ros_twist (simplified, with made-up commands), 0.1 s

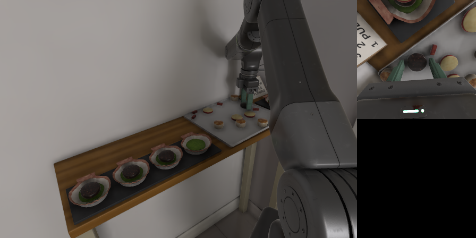R 402 -579 20, 0 0 -100, -64 77 0, 60. Base. Camera 104 265 443, 54 -68 -49, -80 -60 -6

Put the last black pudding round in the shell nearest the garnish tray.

twist: {linear: {x: -0.001, y: -0.004, z: -0.002}, angular: {x: 0.00, y: 0.00, z: 0.00}}
gripper: {position: 0.040}
cmd_vel: {linear: {x: 0.000, y: 0.000}, angular: {z: 0.00}}
